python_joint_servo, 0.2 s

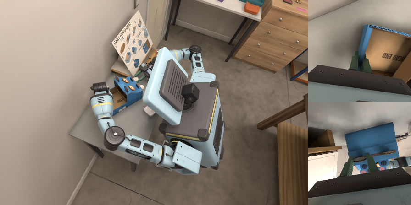R joints 106 77 -80 124 -61 23 -38, 507 -201 948, 47 81 -36, -87 50 0, 37. L joints 133 12 -99 66 -78 88 23, 612 68 906, 0 0 -100, -50 -87 0, 9. Torso joints 332. Base. Camera 227 457 1881, 8 -49 -87, -93 -36 12
right.servo_j([1.842, 1.349, -1.388, 2.157, -1.058, 0.395, -0.670])
right.gripper.move(0.037)
left.servo_j([2.313, 0.217, -1.730, 1.157, -1.361, 1.536, 0.396])
left.gripper.move(0.009)
torso.move(0.332)
base.move(0.000, 0.000, 0.000)

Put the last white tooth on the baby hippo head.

right.servo_j([1.844, 1.348, -1.389, 2.157, -1.060, 0.397, -0.667])
right.gripper.move(0.033)
left.servo_j([2.313, 0.218, -1.729, 1.157, -1.360, 1.536, 0.394])
left.gripper.move(0.000)
